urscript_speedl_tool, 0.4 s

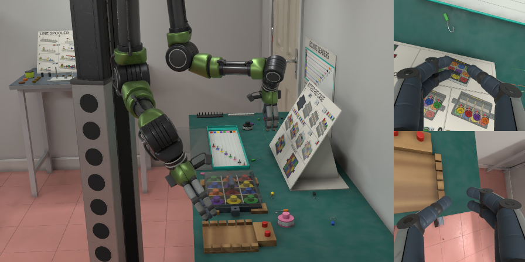R 12 607 1170, 51 76 -41, 1 -48 -88, 23, tips 0 -21 145, 12 19 147, -12 19 146. L 253 599 1835, 1 100 -3, -15 3 99, 23, tips 0 21 145, 12 -20 147, -12 -20 146. Base. Camera 721, -1 32 95, 100 3 0

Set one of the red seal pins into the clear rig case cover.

speedl(in_tool([0.015, 0.001, 0.017, 0.13, 0.45, -1.10]), a=5) # right
rq_move(208) # right
set_thumb([0.000, 0.000, 0.000]) # right
set_index([0.000, 0.000, 0.000]) # right
set_middle([0.000, 0.000, 0.000]) # right
speedl(in_tool([0.001, 0.002, -0.002, -0.02, 0.00, 0.00]), a=5) # left
rq_move(208) # left
set_thumb([0.000, 0.000, 0.000]) # left
set_index([0.000, 0.000, 0.000]) # left
set_middle([0.000, 0.000, 0.000]) # left
set_base([0.000, 0.000, 0.000])
